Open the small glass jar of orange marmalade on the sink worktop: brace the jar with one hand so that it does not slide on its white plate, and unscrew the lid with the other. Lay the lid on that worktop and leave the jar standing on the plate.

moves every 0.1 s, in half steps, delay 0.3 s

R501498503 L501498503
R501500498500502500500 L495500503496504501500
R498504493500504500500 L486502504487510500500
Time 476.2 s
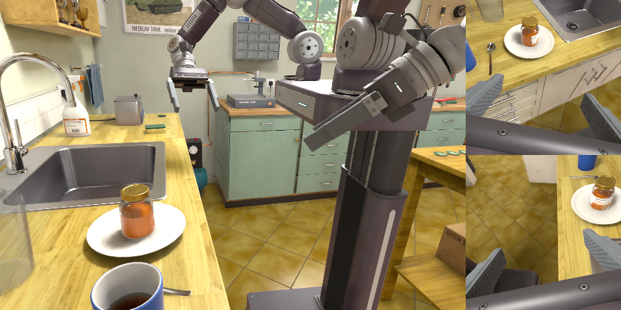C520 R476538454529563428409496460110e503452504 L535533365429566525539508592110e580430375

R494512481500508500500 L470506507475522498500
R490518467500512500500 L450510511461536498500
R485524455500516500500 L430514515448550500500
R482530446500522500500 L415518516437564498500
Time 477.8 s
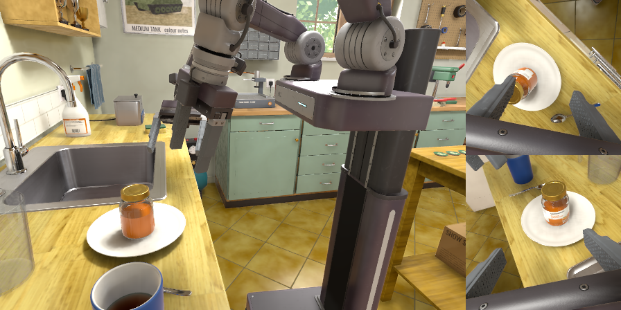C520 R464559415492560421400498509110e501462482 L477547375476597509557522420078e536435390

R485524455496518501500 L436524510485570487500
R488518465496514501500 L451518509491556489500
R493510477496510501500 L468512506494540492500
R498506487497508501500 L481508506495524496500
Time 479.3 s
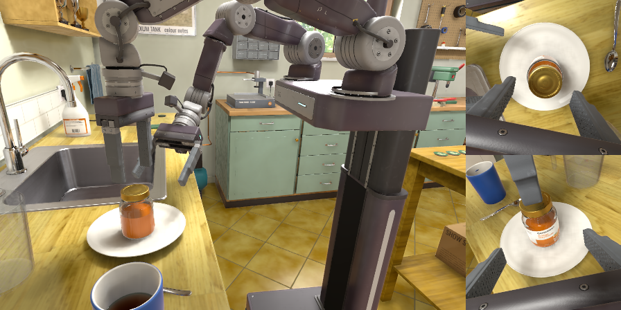C520 R458569398474556421405500532110e503475468 L452556379500600500471500404078e509465394

R502500501 L503500503500504500500
R498504493 L504502501500520500500
R495512482 L502504501500542500500
R490526461 L502510501500570500500
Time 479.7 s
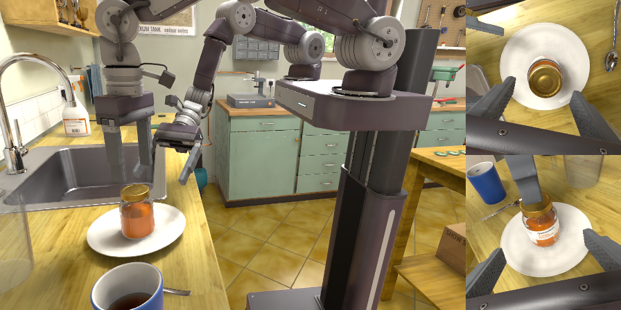C520 R458568398474556421405500532110e503474468 L452556379500600500470500404078e509464394

R485538444 L503516499500592500500
R480546432 L503522497500600500500
R479546430 L503524499500602500500
R481540441 L502524501500604500500
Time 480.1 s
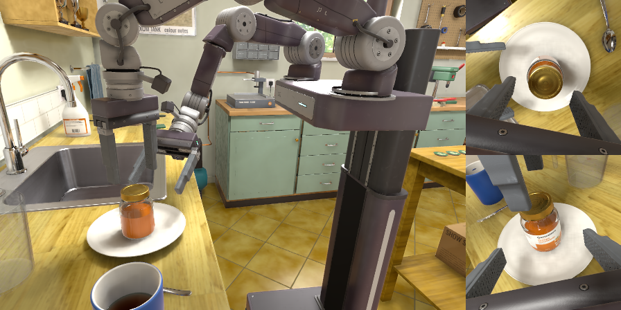C520 R456573392474556421405500531110e503479466 L452558379500600500436500423078e509465394

R485530457 L502520501500604500500
R490518472 L504516501500602500500
R495510484500500500460 L503514503499596502500
R498504493500500500460 L503512503499584502500
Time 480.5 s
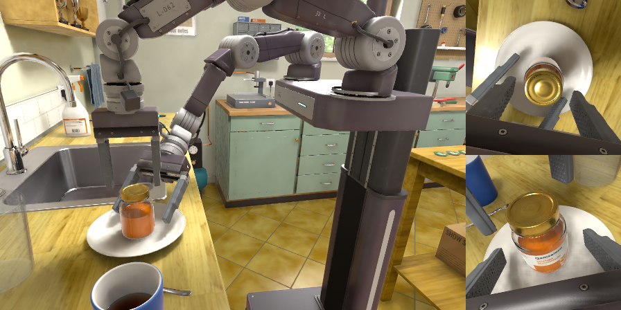C520 R452583378474556421405500531110e505497460 L452564378500600500401500488078e508468394

R500500500499502502460 L501510503500568500500
R501496503499502502460 L502506501500546500500
R503496503500500500460 L504502501500528500500
R504496501498500499460 L503498503500514500500
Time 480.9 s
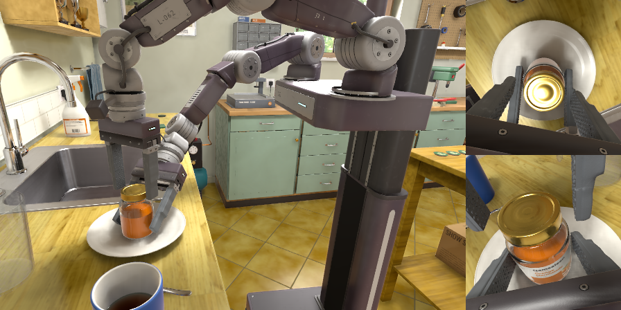C520 R451585375474556421405500531070e507507460 L452567378500600500414500552078e508470393

R503496503498500499490 L503498503
R503496503500500500490
R503498503500500500490
hold
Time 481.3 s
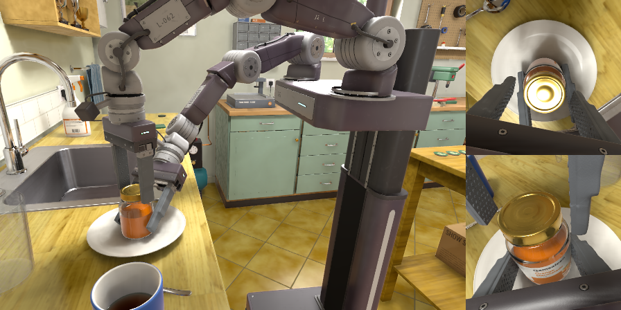C520 R451585375474556421405500532066e507507460 L452568378500600500426500567078e507471393

hold
hold
hold
hold
R505496504
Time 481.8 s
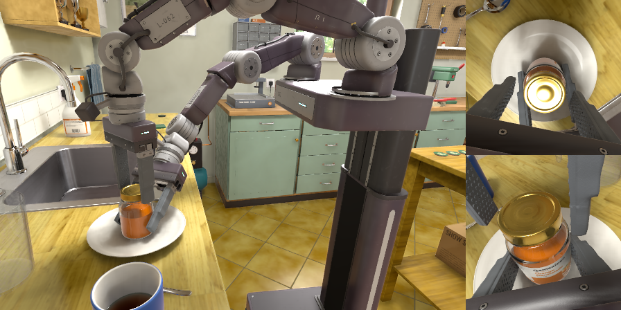C520 R451585375474556421405500532066e508507460 L452568378500600500425500567078e507471393

hold
R505496504
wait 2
L503498503500500500460
L501498503500500500460
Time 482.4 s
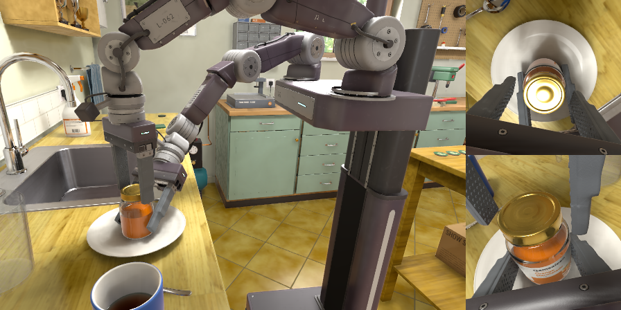C520 R451585375474556421405500532066e507506460 L452568378500600500425500567078e507471393

L501498503500500500460
L502496501499500502490
L504498501499498502490
L504496501500486500490
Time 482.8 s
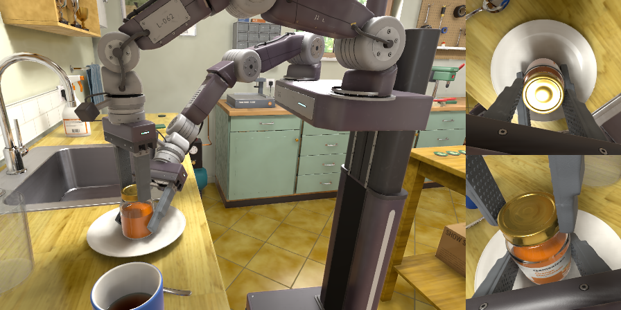C520 R451585375474556421405500532066e507506460 L452568378500600500425500567056e507471393

L503496503500470500500
L501496503499450502500
L501496503497430501500
L501496503500410500500
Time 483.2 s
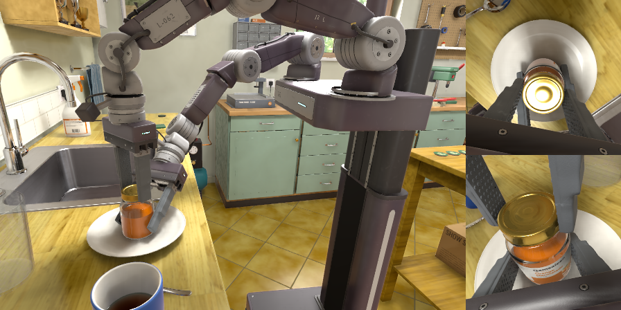C520 R451585375474556421405500531066e507506460 L452568378500600500423500564056e507471393

L503496503500396500500
L504496501500390500500
L504496501500388500500
L504496501500388500500
